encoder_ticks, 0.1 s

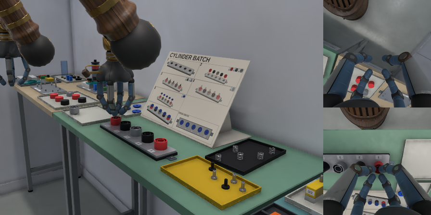R joints 11 38 -80 92 38 -98 27, 522 131 72, 0 0 -100, 71 70 0, 18, tips 0 -19 179, 19 0 179, 0 19 179, -19 0 179. L joints -5 29 88 114 -31 -112 -111, 286 660 123, 0 0 -100, -96 26 0, 47, tips 0 33 179, 33 0 179, 0 -34 179, -34 0 179. Torso joints 551. Base. Camera 11 -828 371, 58 77 -26, 80 -60 1
2178,2482,1140,3097,2476,937,2357,18,0,-19,179,19,0,179,0,19,179,-19,0,179,1988,2374,3053,3348,1695,773,787,47,0,33,179,33,0,179,0,-34,179,-34,0,179,551,0,0,2048

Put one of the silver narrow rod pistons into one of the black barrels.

2265,2463,1105,3147,2464,920,2326,19,0,-19,179,19,0,178,0,20,178,-19,0,179,1987,2374,3054,3350,1695,772,787,47,0,33,178,33,0,179,0,-33,179,-34,0,179,551,0,0,2048
